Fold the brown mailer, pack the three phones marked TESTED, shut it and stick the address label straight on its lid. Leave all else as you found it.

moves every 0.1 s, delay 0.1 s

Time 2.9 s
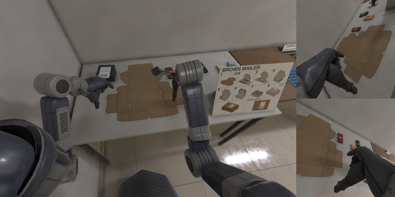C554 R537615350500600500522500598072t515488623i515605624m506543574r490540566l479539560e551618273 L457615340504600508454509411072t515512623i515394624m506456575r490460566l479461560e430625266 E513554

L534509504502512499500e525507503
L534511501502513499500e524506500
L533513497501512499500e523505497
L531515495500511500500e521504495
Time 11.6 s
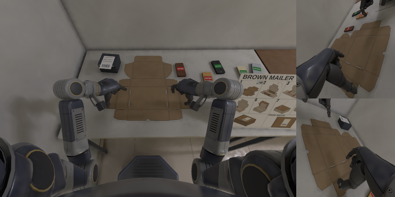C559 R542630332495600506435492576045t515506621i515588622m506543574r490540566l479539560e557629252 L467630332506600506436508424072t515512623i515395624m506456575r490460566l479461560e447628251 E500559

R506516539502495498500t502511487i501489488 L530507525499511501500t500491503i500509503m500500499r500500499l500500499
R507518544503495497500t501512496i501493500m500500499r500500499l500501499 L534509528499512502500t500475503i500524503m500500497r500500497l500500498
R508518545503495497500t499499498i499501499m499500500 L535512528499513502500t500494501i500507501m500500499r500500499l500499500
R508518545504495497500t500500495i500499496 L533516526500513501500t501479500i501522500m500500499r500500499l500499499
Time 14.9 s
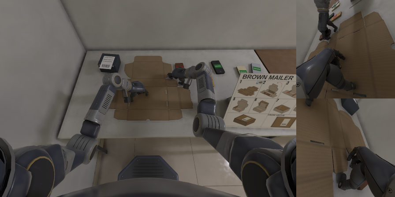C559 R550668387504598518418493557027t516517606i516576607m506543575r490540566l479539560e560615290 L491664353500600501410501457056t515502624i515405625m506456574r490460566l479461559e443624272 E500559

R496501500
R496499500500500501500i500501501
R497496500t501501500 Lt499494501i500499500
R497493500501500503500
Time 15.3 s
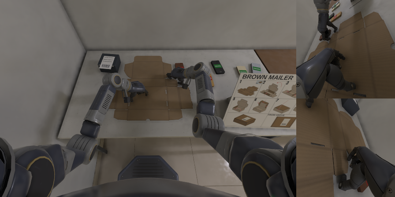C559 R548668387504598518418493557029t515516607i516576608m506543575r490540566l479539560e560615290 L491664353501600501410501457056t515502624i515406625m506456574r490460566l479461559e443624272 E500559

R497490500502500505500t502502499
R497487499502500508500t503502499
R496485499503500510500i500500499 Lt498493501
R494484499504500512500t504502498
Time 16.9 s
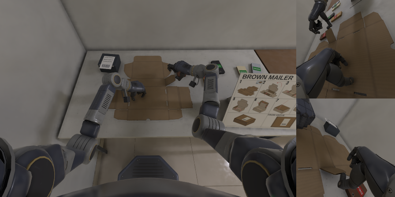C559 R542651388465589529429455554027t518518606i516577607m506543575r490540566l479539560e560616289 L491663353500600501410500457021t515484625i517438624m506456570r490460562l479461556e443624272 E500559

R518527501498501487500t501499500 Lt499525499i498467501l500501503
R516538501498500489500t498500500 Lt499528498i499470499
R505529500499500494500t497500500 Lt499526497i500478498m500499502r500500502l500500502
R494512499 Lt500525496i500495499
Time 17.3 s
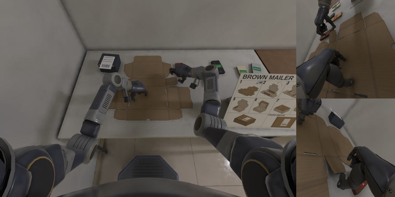C559 R549662388479594526423468555028t519517606i516577607m506543575r490540566l479539560e562615290 L492663353501600501410501457043t515491625i515408625m506457573r490459565l479461559e443624272 E500559

R489500498500500499500 Lt500520496i500502501
R490492499500500500500 Lt500513497i500505501
R493484499501500504500 Lt500503499i500509502
R494478499502500509500 Lt500498501i500511502
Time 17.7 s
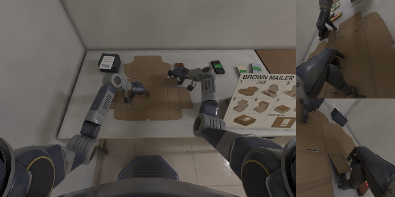C559 R546664387480595525422469555028t516517606i516577607m506543575r490540566l479539560e561615289 L492665352501600501410502457073t515515621i515397624m506456574r490459566l479461560e444624271 E500559

R491475499503500513500 Lt500495501i500512502
R487476499502500514500 Lt501491502i501513502
R483479500499499511500 Lt501488503i501515503
R478483500495497507500 Lt501486503i501515503
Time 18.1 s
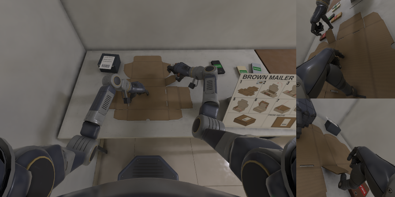C559 R542654387465589529429455554028t516517607i516577607m506543575r490540566l479539560e560616288 L491665352502600502409502458072t514515621i514399624m506456574r490459566l479461560e443624271 E500559

R475490501493495505500 Lt501484503i501516503
R473497501493495505500 Li501517502
R471502500496497504500 Lt500484502i501518502
R471505500498499501500
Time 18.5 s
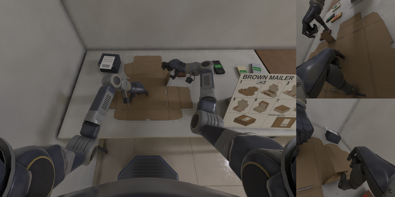C559 R531649387455587518430453554028t516517606i516577607m506543575r490540566l479539560e559613293 L491664352502600502409502458069t515513622i515401625m506456574r490459566l479461560e444624271 E500559

R472509500498500495500 Lt500483503i502518502
R472513500497499490500 Lt500483503i502518502
R474518500496499487500 Lt500482503i502519502
R477522500496500485500 Lt499481503
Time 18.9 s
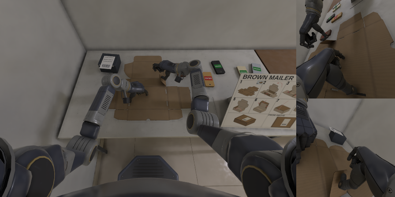C559 R519653387460591514426460554028t516517606i516577607m506543575r490540566l479539560e554613293 L491664353502600502410503457068t515513622i515403625m506456574r490459566l479461560e444624271 E500559

R483523500496500486500
R489521500497500489500 Lt499480503i501518501
R495513500499500493500 Lt499480503
R500502500500500499500 Lt499479503
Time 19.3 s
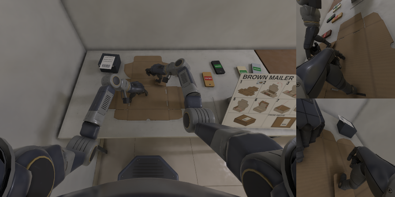C559 R511663387480598508420479556028t516517606i516577607m506543575r490540566l479539560e551611295 L491664353503600502410503457066t515512622i515405625m506456574r490459566l479461560e444624271 E500559

R508488500502500507500
R514478499504500512500 Lt499478503
R516478499504500513500t501500500 Lt499478503
R517484500503501512500 Lt499477503
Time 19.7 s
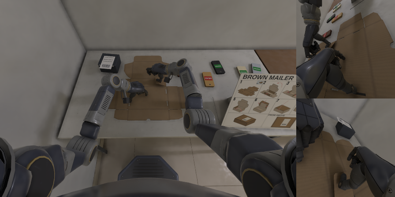C559 R513659387473596511422471555028t516517606i516577607m506543575r490540566l479539560e552612294 L491664352503600502410503457065t515511623i515406625m506456574r490459566l479461560e444624271 E500559

R517487501503501511500t500499500 Lt499476503
R516488500503500509500t499500500 Lt499476502
R510493500502500506500 Lt499475502
Lt499474502i501516501
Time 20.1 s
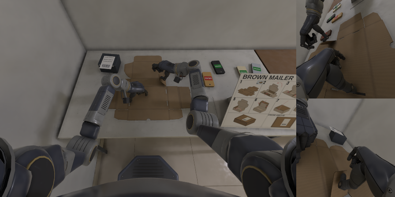C559 R520652387458589516428456554028t516517607i516577607m506543575r490540566l479539560e555613292 L491664353503600502410503457064t514510623i515406625m506456574r490459566l479461560e444624271 E500559

Lt500476502
Lt502479501i502513501
Rt501500500 Li502512501
hold
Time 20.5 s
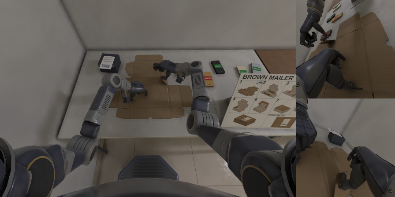C559 R520651387456588516429454554028t516517606i516577607m506543575r490540566l479539560e555613292 L491664353502600502410503457051t512499625i515409626m506456574r490459566l479461560e443624271 E500559

R500500499 Lt503485501i502511501
R500501498 Lt504485501
Lt504486501i502510501
Lt504487501
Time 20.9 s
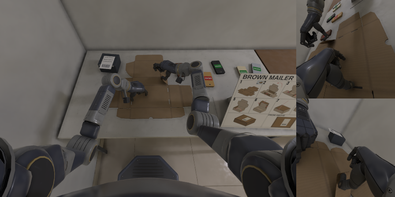C559 R520652387456588516429455554028t516517606i516577607m506543575r490540566l479539560e555614292 L491664353502600502410502457051t513498625i515408626m506456574r490459566l479461560e444624271 E500559

Li501509501
Lt505488501
R504495500 Lt505489501i501508501
R512486500
R518480501 Lt506490501i501507501
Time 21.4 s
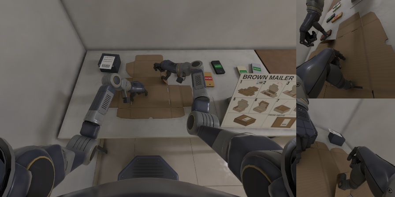C559 R522650387456588516429455554028t516517606i516577607m506543575r490540566l479539560e555614292 L491664353502600502410502457050t513498625i515408626m506456574r490459566l479461560e444624271 E500559

R519478500 Lt506491501
R520482490499500498500
R522490474499500494500 Lt506492501i500506501
R524496462500500491500 Li500505501
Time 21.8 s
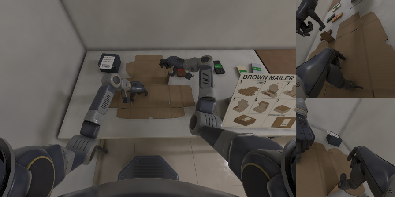C559 R531642384458589516428457554028t516517606i516577607m506543575r490540566l479539560e558614291 L491664353502600502409503458051t514498625i516408626m506456574r490459566l479461560e444624271 E500559

R525498457500501490500e499519468 Lt506493500
R525498457500501490500 Lt507494500i501504500
R524498457500500490500
R524501457500500490500 Lt507495501i500503500
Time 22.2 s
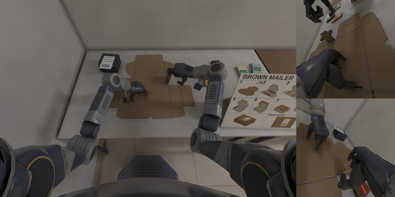C559 R542640366472595517423467555028t516517606i516577607m506543575r490540566l479539560e558622277 L491664353502600502409503458051t514498624i515408626m506456574r490459566l479461560e444624271 E500559

R522505456500500490500 Lt507495501
R516512457500500490500 Lt507496501i500502501
R509523460500500490500
R504532466500500490500 Li501501500
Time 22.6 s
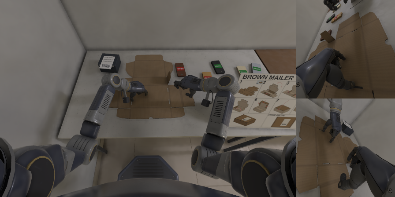C559 R550644347487597518419479555028t516517606i516577607m506543575r490540566l479539560e558627262 L491664353502600502409503458051t514498625i515408626m506456574r490459566l479461560e443624271 E500559

R500538473499500490500 Lt508497501
R498539481500501491500 Lt508498501i500500499
R498535490500501493500
R499527496500500495500 Lt508499500i500499500
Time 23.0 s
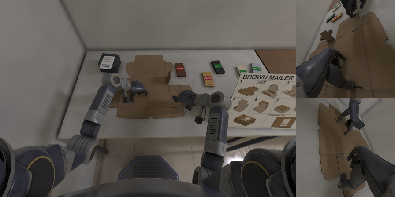C559 R551661336501598518418491556028t516517606i516577607m506543575r490540566l479539560e556629245 L491664353502600502409502458051t515499625i515408625m506456574r490459566l479461560e443624272 E500559

R499520499
R498514499 Lt508500500i500499501
R498507500 Li500498501
R496505500 Lt508501500
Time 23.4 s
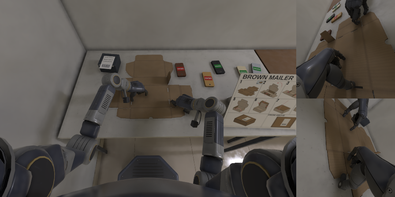C559 R551668336504598519417493556028t516517606i516577607m506543575r490540566l479539560e556629241 L491664353502600502409503458051t515499625i515408626m506456574r490459566l479461560e444624272 E500559

R494505500 Li500497500
R493504499
R494504499t501500500 Lt507502500i500496499
R495503499t502500500 Li500495499
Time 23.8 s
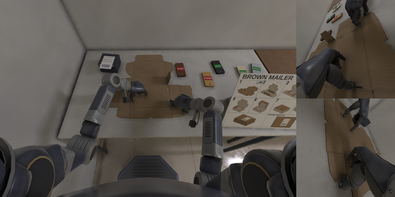C559 R549668336505598519417494556028t515517606i516577607m506543575r490540566l479539560e556629241 L491664353502600503409503458052t516499625i515408626m506456574r490459566l479461560e443624272 E500559

R497501499500500502500 Lt507502500i500495498
R498497500501500503500 Lt507503500i500494499
R499493500501500505500t503499500 Li500494499
R500489499502500507500t501500500 Lt506503500i500496499
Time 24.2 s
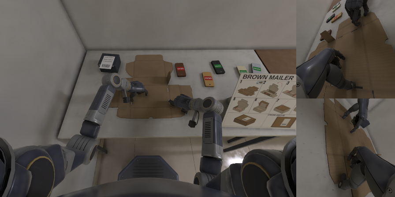C559 R548667336502598519417491556028t516517606i516577607m506543575r490540566l479539560e556629240 L491664353502600502409502458054t516500625i515404625m506456574r490459566l479461560e443624271 E500559

R500486499503501509500
R498485499504501511500t499500500
R496483499504500513500 Lt505503500i500499500
R496486499503500511500 Lt505504500
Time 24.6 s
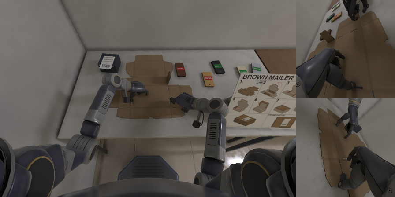C559 R547661336488596524420476556028t517517606i516577607m506543575r490540566l479539560e556628240 L491664353501600502409502458055t516500625i515404625m506456574r490459566l479461560e443624272 E500559

hold
Li501500500
R500500500
Lt505504499
Li501500500
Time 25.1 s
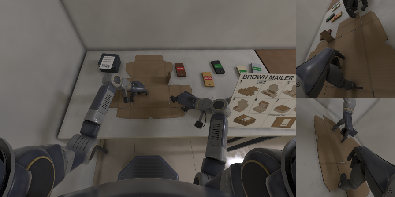C559 R546658336481595525422470555028t516517606i516577607m506543575r490540566l479539560e555628240 L491664353501600502409502458055t516500625i515404625m506456574r490459566l479461560e443624272 E500559

R499500500500500501500 Li501501501
R498498504502500506500 Lt504504500
R498495509503500511500 Lt504504500
R496492507502499513500
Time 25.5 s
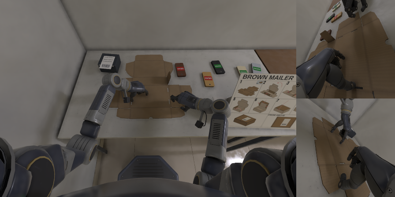C559 R545658337475593527424464555028t516517606i516577607m506543575r490540566l479539560e555628240 L491664353501600502409502458055t516501624i515404625m506456574r490459566l479461560e443624272 E500559

R497490502501499511500 Li501501501
R509491500500500501500
R523497500499501490500 Li501501500
R524518500498500487500
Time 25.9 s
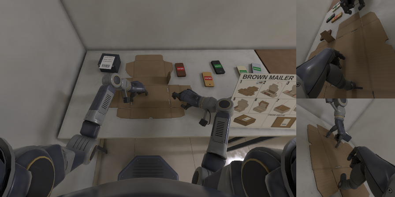C559 R547654339468591528427458554028t516517606i516577607m506543575r490540566l479539560e555629244 L491664353502600502409502458055t516501624i515405626m506456574r490459566l479461560e443624271 E500559

R517536500498499489500 Lt503504500
R505529500498500493500 Li501502500
R495512500
R491501499 Lt503504499
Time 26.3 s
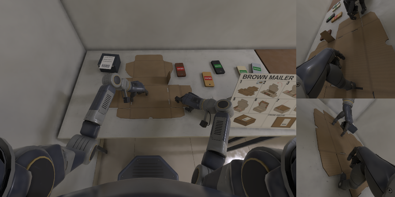C559 R553665339481595525422470555028t516517606i516577607m506543575r490540566l479539560e555629245 L491664353501600502410502457055t515501625i515405625m506456574r490459566l479461560e443624271 E500559

R491494499501500501500
R492485499502500504500
R493478499502500509500
R492476499502500513500
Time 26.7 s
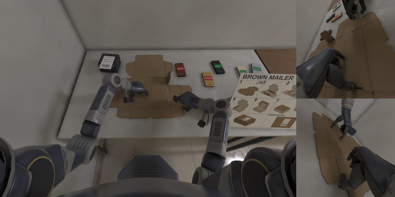C559 R549661339477594527423465554028t516517606i516577607m506543575r490540566l479539560e555629244 L491664353501600502410502457056t515501624i515405625m506456574r490459566l479461560e443624271 E500559

R488476500502500514500 Li502503501
R483479499499498511500
R478483499495496507500 Lt503503500
R474490500494495505500
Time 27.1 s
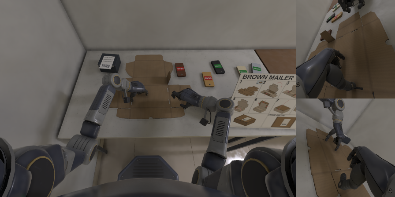C559 R542651338460588526430453553028t516517606i516577607m506543575r490540566l479539560e555629244 L491664353502600502410502457056t515501624i515405625m506456574r490459566l479461560e443624271 E500559

R473497501494496505500
R472501501495498504500
R471504500498499501500
R471509498498499495500
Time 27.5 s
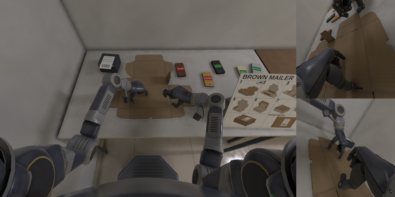C559 R530650338454587516430453554028t516517606i516577607m506543575r490540566l479539560e556629246 L491664353502600502410502457056t515501624i515405625m506456574r490459566l479461560e443624271 E500559

R472513499497499490500 Li502503501
R474518500497499487500
R476521500497499485500 Li502504501
R482522499496500486500
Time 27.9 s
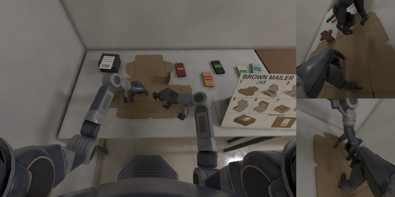C559 R519657338468594511423467554028t516517606i516577607m506543575r490540566l479539560e557629245 L491664353502600502410502457055t515501624i515405625m506456574r490459566l479461560e443624271 E500559

R488520499497500488500 Lt502503500
R494512499499500493500
R499501500500500499500 Li501504501
R507488500502500506500
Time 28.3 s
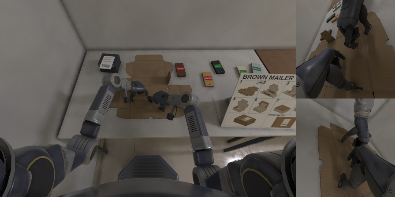C559 R515664338481598508419480555028t516517606i516577607m506543575r490540566l479539560e557629247 L491664353502600502410502457055t515501625i515405625m506456574r490459566l479461560e443624271 E500559

R513477500504501512500
R516478499504501514500
R517484499503500512500
R516487500503500510500
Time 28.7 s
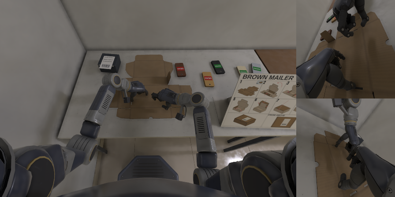C559 R520656338466593513424464554028t516517606i516577607m506543575r490540566l479539560e557629245 L491664353502600502410502457055t515501625i515405626m506456574r490459566l479461560e443624271 E500559

R515486500502501509500
R517477500501500506500 Li502504500
R518467500
R518463500500500500500
